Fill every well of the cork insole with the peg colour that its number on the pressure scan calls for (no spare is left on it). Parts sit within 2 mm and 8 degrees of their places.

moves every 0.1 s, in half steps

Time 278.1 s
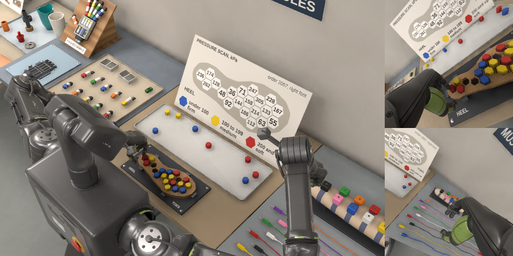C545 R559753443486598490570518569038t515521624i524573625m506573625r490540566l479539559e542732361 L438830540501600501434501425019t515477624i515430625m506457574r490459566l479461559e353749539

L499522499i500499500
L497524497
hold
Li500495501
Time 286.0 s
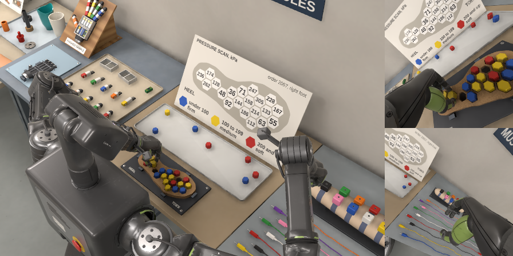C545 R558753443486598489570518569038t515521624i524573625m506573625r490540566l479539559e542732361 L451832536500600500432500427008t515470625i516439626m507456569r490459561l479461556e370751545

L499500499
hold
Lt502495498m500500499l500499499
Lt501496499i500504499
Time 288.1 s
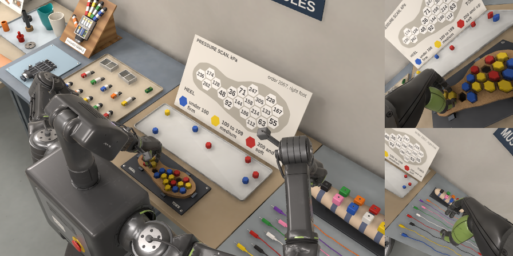C545 R558753443486598490570518569038t515521624i524573625m506573625r490540566l479539559e542732361 L451833536500600500432500427008t515471625i515439626m507457574r490460566l479461559e370751545

Lm500499499l500500499
Lm500499498r500500498
Ll500500498
hold
L499496499
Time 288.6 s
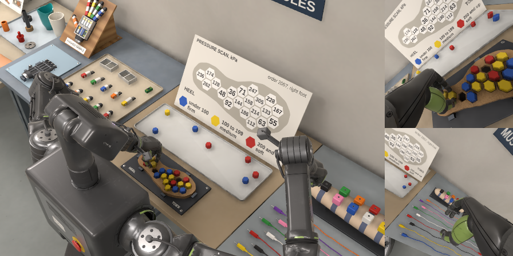C545 R558753443486598490570518569038t515521624i524573625m506573625r490540566l479539559e542732361 L451833536500600500432500427009t515471625i515439626m507456572r490460564l479461558e370751545

L499492499
L499490499
L499490499
hold
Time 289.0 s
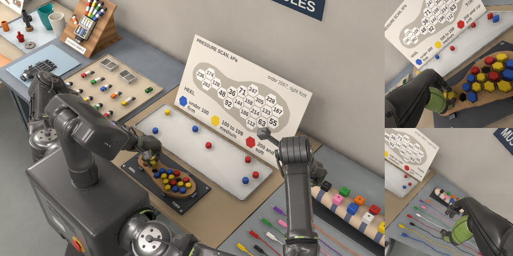C545 R558753443486598489570518569038t515521624i524573625m506573625r490540566l479539559e542732361 L451832536500600500432500427009t515471625i515439626m507456572r490460564l479461557e370751545

hold
hold
L499490501t501496499i501504499m500501498r500499499
L497482500i501505499r500499498l500499499
L499478499t501495499m500500497l500499498
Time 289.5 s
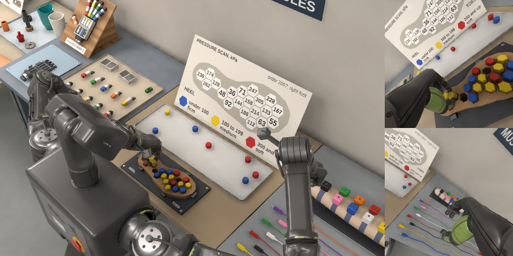C545 R558753443486598490570518569038t515521624i524573625m506573625r490540566l479539559e542732361 L451831536500600500432500427008t515471624i516439626m507456571r490460563l479461557e369750545

L500480500r500499498
L503486511500498500500
L506490528
L512494548500498500500
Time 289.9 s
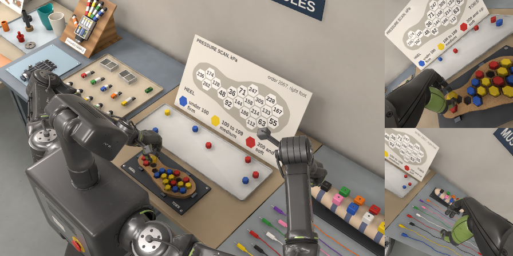C545 R558753443486598490570518569038t515521624i524573625m506573625r490540566l479539559e542732361 L452827539500600500433500426008t515471624i516439626m507456569r490458561l478460555e368748545

L519496566500498500500
L525496583500496500500e518484507
L528498594e526484508
L529498596500496500500e528490508
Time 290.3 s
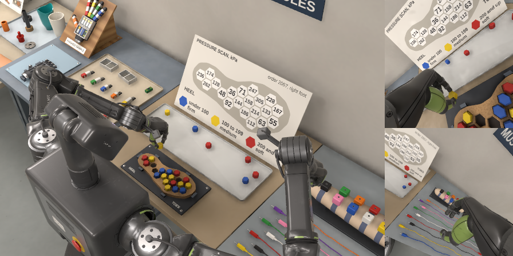C545 R558753443486598490570518569038t515521624i524573625m506573625r490540566l479539559e542732361 L457827557500600500434500425008t515471624i516439626m507456569r490458561l478460555e372746546

L529498596e531494508
L531496597501496499500e537494508
L528498597501496499500e543496508
L528498597501496499500e554498508
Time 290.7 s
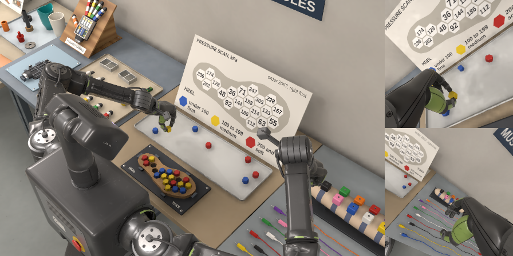C545 R558753443486598490570518569038t515521624i524573625m506573625r490540566l479539559e542732361 L464827578500600499436499423008t515471624i516439626m507456569r490458561l478460555e380744548

L528498594501496499500
L527498587501496499500
L521504573
L515506554503498500500
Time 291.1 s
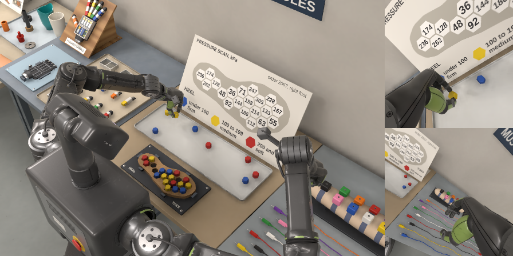C545 R559753443486598489570518569038t515521624i524573625m506573625r490540566l479539559e542731360 L469827595500600499438499422008t515471624i516439626m507456569r490458561l478460555e392746549

L508510535503498500500
L502520516500498500500
L500526503
L497526497
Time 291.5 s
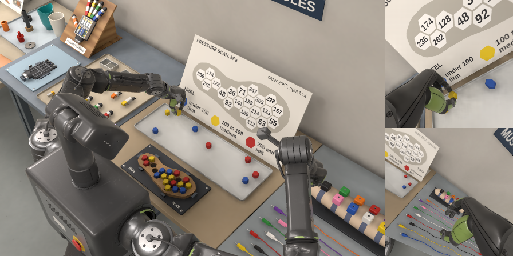C545 R558753443486598490570518569038t515521624i524573625m506573625r490540566l479539559e542731360 L471832602500600499439499421008t515471624i516439626m507456569r490458561l478460555e397750548

L497518497
L499512499
L499506499
hold
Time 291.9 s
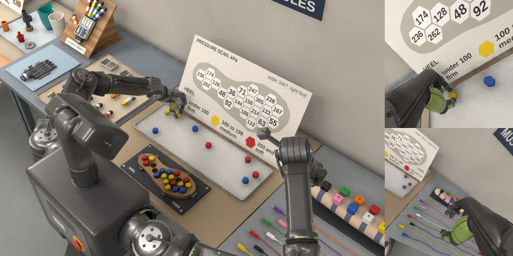C545 R558753443486598490570518569038t515521624i524573625m506573625r490540566l479539559e542731360 L471835602500600499439500421008t515471624i516439626m507456569r490458561l478460555e398752548

hold
Lt500498499i500503499
Lt500501500i500501500
Lt500502500i500498500
Lt500504500i500495500
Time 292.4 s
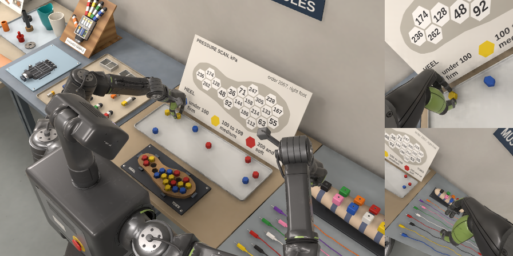C545 R558753443486598490570518569038t515521624i524573625m506573625r490540566l479539559e542731360 L471835602500600499439500421011t515473625i516438626m507456569r490458561l478460555e398752548

L499498499t500508500i499489500m500500501r500500501l500500501
Lt500506500m500500502r500501503l500501502
Lt500502500i499495500m500501503l501501503
Lt500499500m499501503r500501503
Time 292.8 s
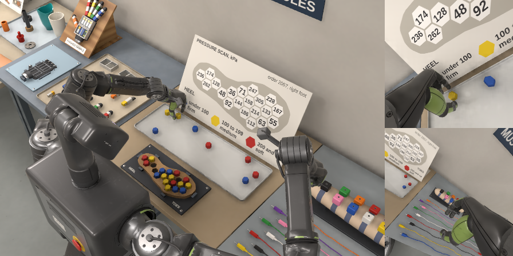C545 R558753443486598489570518569038t515521624i524573625m506573625r490540566l479539559e542731360 L471835602500600500439500421020t515478624i515429626m507457572r490460564l479461558e398752548

Lm499500502l500500502
Lm500500502r500500502
Ll500500501
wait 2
L499484499e501488501
L496472499e499482504
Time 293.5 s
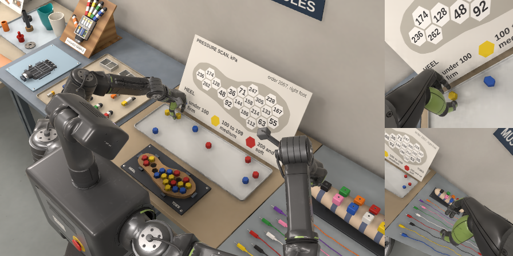C545 R558753443486598489570518569038t515521624i524573625m506573625r490540566l479539559e542732360 L471834602500600500439500421020t515477625i515429626m507457574r490460566l479461559e398751548

L487472502500496500500
L476482507500492500500
L461492517500486500500
L449498523500482500500
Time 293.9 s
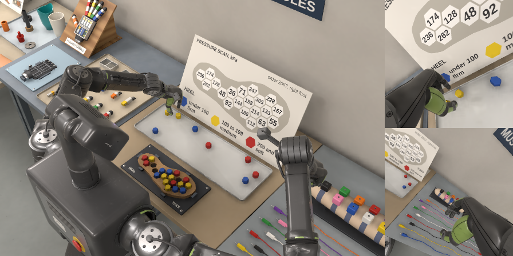C545 R558753443486598490570518569038t515521624i524573625m506573625r490540566l479539559e542732361 L467830604500600500444500417020t515477625i515429626m507457574r490460566l479461559e394748549

L455504518500484500500
L470506510501490499500
L486502503
L494500500500498500500
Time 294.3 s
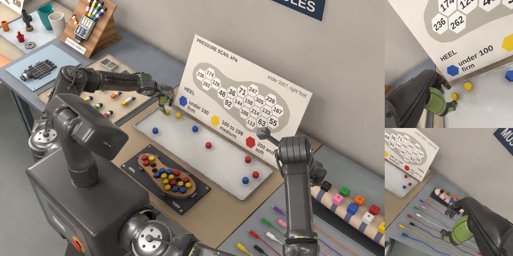C545 R558753443486598489570518569038t515521624i524573625m506573625r490540566l479539559e542732361 L460831607501600500451500413020t515477625i515429626m507457574r490460566l479461559e390748549

hold
hold
L500512497t500495500i500507500
L500526497501502501500
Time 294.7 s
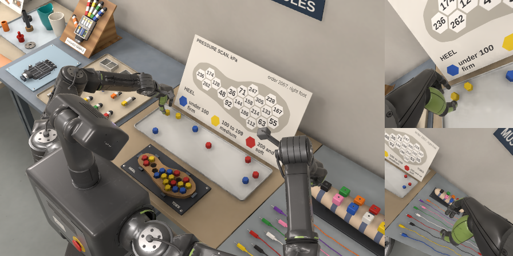C545 R558753443486598490570518569038t515521624i524573625m506573625r490540566l479539559e542732361 L460833607500600500451500413018t515477625i515430626m507457574r490460566l479461559e391749549

L500520497t500495500i501507500
L499504499500500500500t500495500i501508500
Lt500495500i501507500
Li501507500
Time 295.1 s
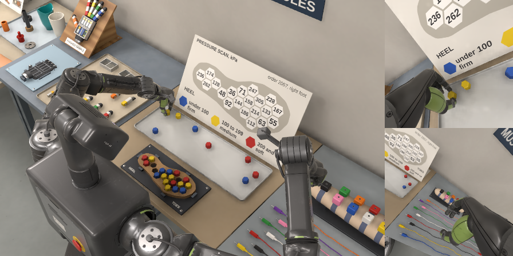C545 R558753443486598489570518569038t515521624i524573625m506573625r490540566l479539559e542732361 L460836607500600500451500413009t515471625i515438626m507457574r490460566l479461559e392751548

Lt500497499i501505498
Lt501495498i501506497m500500498r500500497l500500498
Lm500500497
L499496499t500495499i500504499l501500497
